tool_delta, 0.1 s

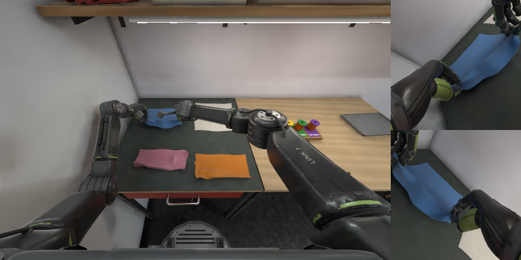R -84 530 540, -4 99 15, -24 -16 96, 1, tips 16 40 122, 21 55 125, 4 58 124, -12 52 122, -27 54 109. L -280 529 538, 3 99 14, -24 14 -96, 1, tips 17 -42 122, 21 -57 125, 4 -58 125, -12 -53 122, -27 -55 109. Base. Head 0 49. Camera 1414, 0 75 66, 100 0 0

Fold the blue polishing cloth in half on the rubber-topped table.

R500499498500500500499t501508497i499491497m500499499r500499500l500500500 L500500500500500500499t500493498i500506498m501503498r500500500l500500500 B500500500
